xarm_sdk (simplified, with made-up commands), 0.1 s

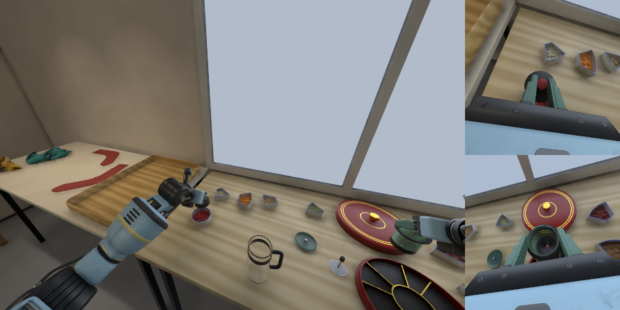R 631 -422 200, 74 -6 -67, -9 -100 -1, 58. L 703 277 114, 72 -9 -69, -12 -99 0, 20. Base. Camera 209 22 580, 88 20 -44, 23 -97 0
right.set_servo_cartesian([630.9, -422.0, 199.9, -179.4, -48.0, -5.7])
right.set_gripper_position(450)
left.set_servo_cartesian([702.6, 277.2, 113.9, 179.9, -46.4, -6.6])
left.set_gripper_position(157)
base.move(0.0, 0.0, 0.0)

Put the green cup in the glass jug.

right.set_servo_cartesian([632.7, -422.7, 198.3, -179.3, -47.8, -5.8])
right.set_gripper_position(374)
left.set_servo_cartesian([704.3, 276.5, 112.6, 180.0, -46.2, -6.6])
left.set_gripper_position(0)
base.move(-18.6, 11.7, 0.6)
